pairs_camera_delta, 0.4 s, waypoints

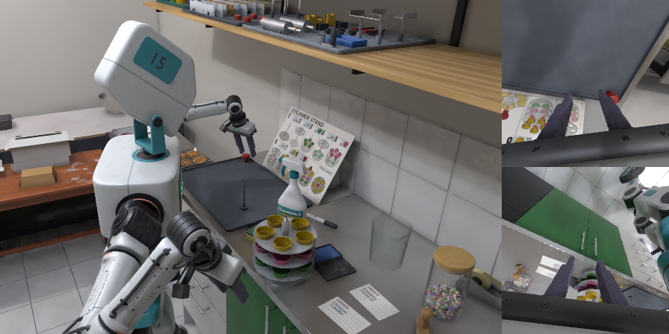R -38 274 965, 28 61 75, -81 -27 52, 44. L -14 -65 1931, 20 72 67, -80 -27 54, 52. Base. Camera 878, 2 -90 -43

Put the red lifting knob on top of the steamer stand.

R: position x=+0 y=+0 z=+0 | L: position x=-10 y=-29 z=+105 rotation rx=+2.6 ry=-10.0 rz=-6.2
